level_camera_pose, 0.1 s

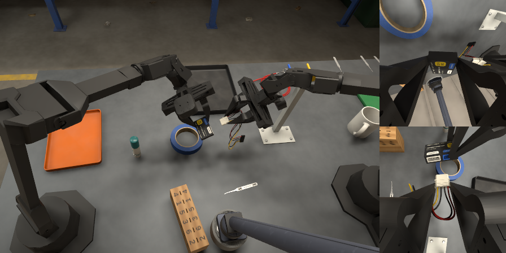R 156 569 437, -58 82 -3, -31 -18 93, 22. L 70 584 432, 48 84 -26, 87 -43 23, 39. Camera 734, 5 82 58, 100 -6 0
R539642359442582497469482593022 L517646358548584474587457523039

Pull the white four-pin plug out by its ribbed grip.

R539642359442582497469482593012 L517646358548584475587457523029
